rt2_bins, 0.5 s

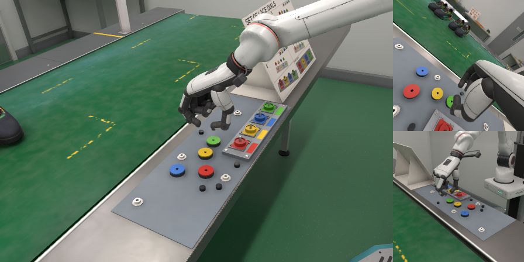R 691 253 54, 3 0 -100, 96 28 3, 13, tips 24 42 155, 25 91 157, 9 62 105, -14 57 94, -30 56 84. Camera 183 839 551, 57 -61 -55, -76 -65 -6

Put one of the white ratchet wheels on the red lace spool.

0 140 192 101 128 128 107 232 128 128 128 128 128 128 128 128 128 128 128 128 128 128 128
